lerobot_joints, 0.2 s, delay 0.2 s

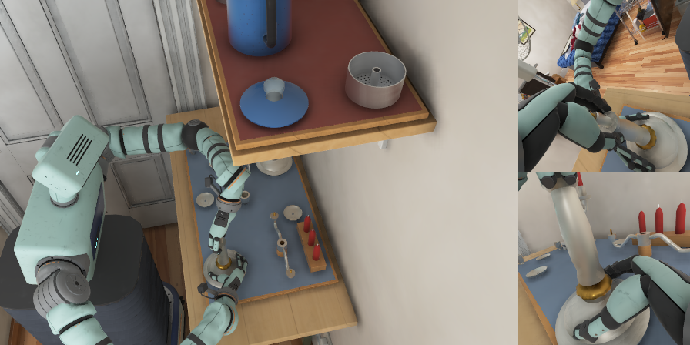R joints 50 64 -47 108 134 -39 16, 474 -83 35, -41 76 -50, 86 51 7, 81, tips 13 -7 103, 20 89 104, 6 90 105. L joints 99 28 -52 80 139 -98 -10, 473 -82 172, 0 0 -100, 39 92 1, 33, tips 15 -16 104, 20 -62 105, 5 -62 105. Torso joints 167. Base. Camera 571 -737 1273, 1 63 -78, 100 -5 -3
{"right_j1.pos": 50.4, "right_j2.pos": 63.6, "right_j3.pos": -47.0, "right_j4.pos": 107.6, "right_j5.pos": 134.5, "right_j6.pos": -38.5, "right_j7.pos": 15.7, "right_grip.pos": 100, "right_thumb_x.pos": 13.5, "right_thumb_y.pos": -7.3, "right_thumb_z.pos": 102.9, "right_index_x.pos": 20.2, "right_index_y.pos": 89.2, "right_index_z.pos": 104.3, "right_middle_x.pos": 5.7, "right_middle_y.pos": 89.8, "right_middle_z.pos": 105.4, "left_j1.pos": 99.3, "left_j2.pos": 28.4, "left_j3.pos": -52.4, "left_j4.pos": 80.0, "left_j5.pos": 139.0, "left_j6.pos": -97.9, "left_j7.pos": -9.7, "left_grip.pos": 41, "left_thumb_x.pos": 14.8, "left_thumb_y.pos": -16.3, "left_thumb_z.pos": 104.3, "left_index_x.pos": 20.1, "left_index_y.pos": -61.8, "left_index_z.pos": 105.5, "left_middle_x.pos": 5.2, "left_middle_y.pos": -62.4, "left_middle_z.pos": 104.9, "t1.pos": 166.6, "forward.pos": 0.0, "left.pos": 0.0, "turn_left.pos": 0.0}

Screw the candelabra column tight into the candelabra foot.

{"right_j1.pos": 50.2, "right_j2.pos": 63.5, "right_j3.pos": -47.0, "right_j4.pos": 107.4, "right_j5.pos": 134.6, "right_j6.pos": -38.7, "right_j7.pos": 15.5, "right_grip.pos": 100, "right_thumb_x.pos": 9.5, "right_thumb_y.pos": -4.9, "right_thumb_z.pos": 103.2, "right_index_x.pos": 20.0, "right_index_y.pos": 88.6, "right_index_z.pos": 104.8, "right_middle_x.pos": 4.1, "right_middle_y.pos": 87.5, "right_middle_z.pos": 106.3, "left_j1.pos": 105.7, "left_j2.pos": 39.0, "left_j3.pos": -63.9, "left_j4.pos": 102.4, "left_j5.pos": 105.8, "left_j6.pos": -77.7, "left_j7.pos": 49.6, "left_grip.pos": 49, "left_thumb_x.pos": 12.8, "left_thumb_y.pos": -13.3, "left_thumb_z.pos": 104.3, "left_index_x.pos": 20.0, "left_index_y.pos": -65.6, "left_index_z.pos": 105.4, "left_middle_x.pos": 5.2, "left_middle_y.pos": -65.0, "left_middle_z.pos": 104.9, "t1.pos": 166.5, "forward.pos": 0.0, "left.pos": -0.2, "turn_left.pos": 0.0}
